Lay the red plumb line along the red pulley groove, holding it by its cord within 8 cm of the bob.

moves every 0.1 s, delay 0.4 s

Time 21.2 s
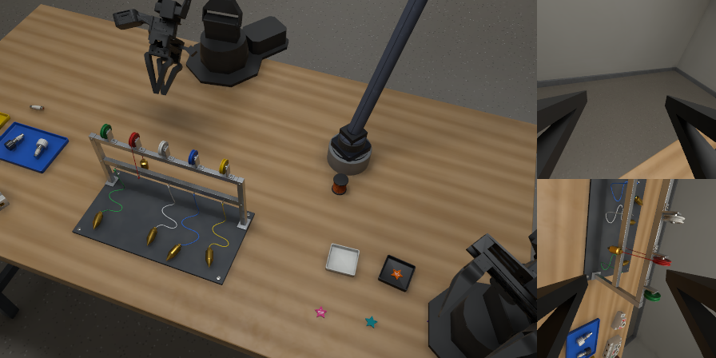C553 R444673433479566428495425434066 L558646299420525446442485580066

hold
hold
hold
hold
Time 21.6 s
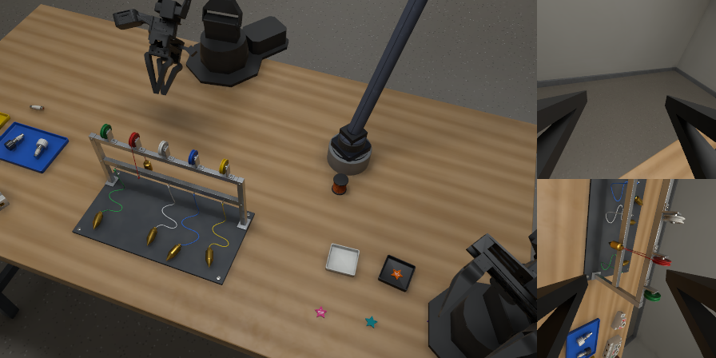C553 R444673434479566428495425434066 L558646299420525446442485580066

hold
hold
hold
hold
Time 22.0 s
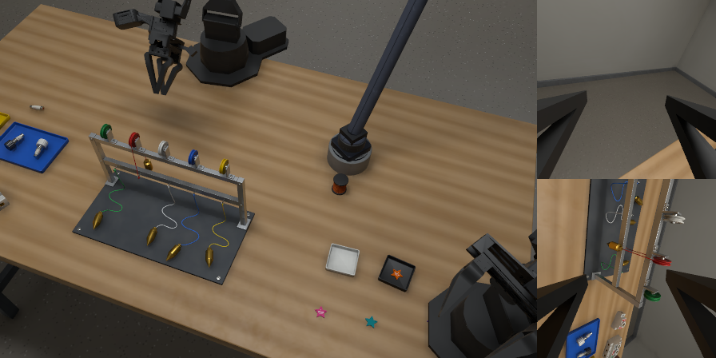C553 R444673434479566428495425434066 L558646299420525446442485580066

hold
hold
hold
hold
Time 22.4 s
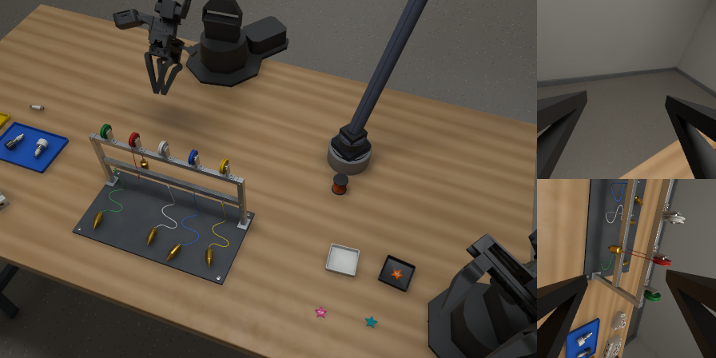C553 R444673434479566428495425434066 L558646299420525446442485580066

hold
hold
hold
hold
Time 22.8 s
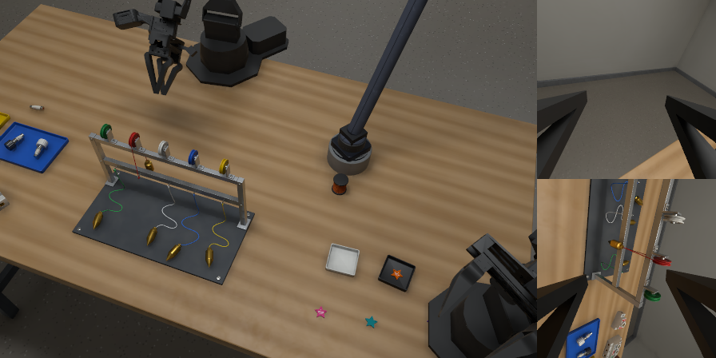C553 R444673434479566428495425434066 L558646299420525446442485580066

hold
hold
hold
hold
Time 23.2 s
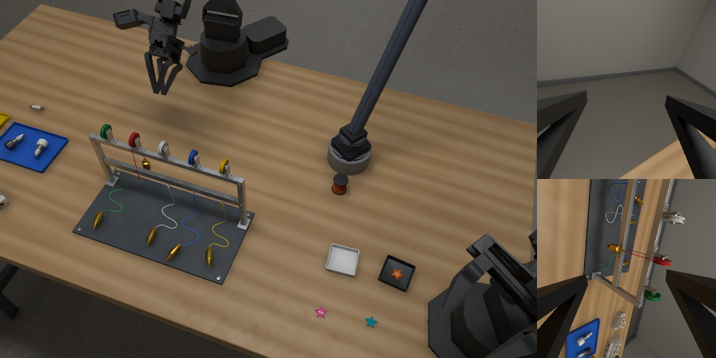C553 R444673434479566428495425433066 L558646299420525446442485580066

hold
hold
hold
hold
